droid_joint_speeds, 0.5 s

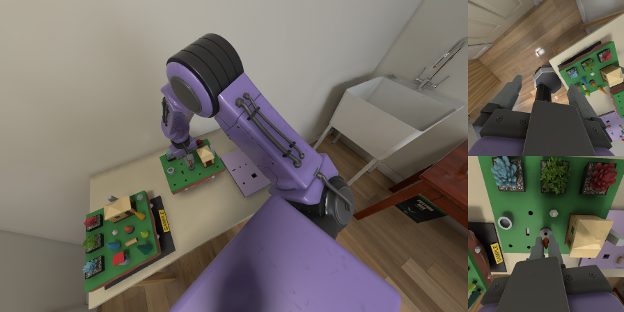R joints 133 -11 -1 96 25 -44 11, 527 -199 147, 1 0 -100, -6 -100 0, 13. L joints 153 85 46 117 54 132 -167, 400 389 342, 0 0 -100, 50 -87 0, 94. Torso joints 831. Base. Head -45 53. Camera 102 -53 719, 42 -43 -80, -71 -70 0

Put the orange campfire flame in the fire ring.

[-0.09, 0.00, -0.01, -0.04, -0.01, 0.06, -0.02, 1.00, 0.00, 0.00, 0.00, 0.00, 0.00, 0.00, 0.00, 0.00, 0.000, 0.000, 0.000, 0.000, 0.00, 0.00]
